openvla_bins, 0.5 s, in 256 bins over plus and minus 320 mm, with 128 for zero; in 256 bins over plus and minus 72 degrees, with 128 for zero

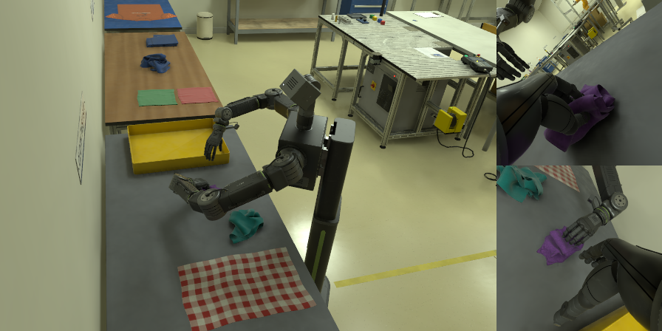R -158 -55 2030, -6 83 56, -40 49 -77, 81, tips 12 -10 103, 18 88 105, 3 90 105, -11 90 102, -24 88 86. L -206 135 1938, 14 66 74, -62 64 -45, 5, tips 15 -35 102, 22 -51 106, 4 -54 104, -10 -52 101, -23 -49 92. Base. Camera 1236, 6 -83 -56

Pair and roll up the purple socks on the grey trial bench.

128 128 128 128 128 128 255 128 128 128 128 128 128 128 128 128 128 128 128 128 128 128 133 116 127 99 113 147 0 128 128 128 128 128 128 128 128 128 128 128 128 128 128 128 128 128 128
